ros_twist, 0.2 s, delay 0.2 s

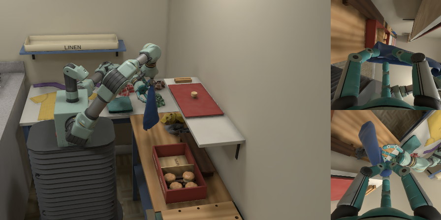R 435 0 408, 2 43 -90, -21 89 41, 0, tips 0 -6 148, 5 3 148, -8 5 149. L 464 81 257, 35 -87 -34, 57 -9 82, 33, tips 0 25 147, 21 -13 147, -21 -12 147. Base. Camera 127 -1621 1156, 22 85 -49, 97 -22 4

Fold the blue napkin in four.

right_twist: {linear: {x: 0.000, y: 0.000, z: 0.000}, angular: {x: 0.00, y: 0.00, z: 0.00}}
right_gripper: {position: 0.035}
right_thumb: {thumb_x: 0.000, thumb_y: 0.000, thumb_z: 0.000}
right_index: {index_x: 0.000, index_y: 0.000, index_z: 0.000}
right_middle: {middle_x: 0.000, middle_y: 0.000, middle_z: 0.000}
left_twist: {linear: {x: 0.003, y: -0.016, z: -0.006}, angular: {x: 0.00, y: 0.00, z: 0.00}}
left_gripper: {position: 0.034}
left_thumb: {thumb_x: 0.000, thumb_y: 0.000, thumb_z: 0.000}
left_index: {index_x: 0.000, index_y: 0.000, index_z: 0.000}
left_middle: {middle_x: 0.000, middle_y: 0.000, middle_z: 0.000}
cmd_vel: {linear: {x: 0.000, y: 0.000}, angular: {z: 0.00}}
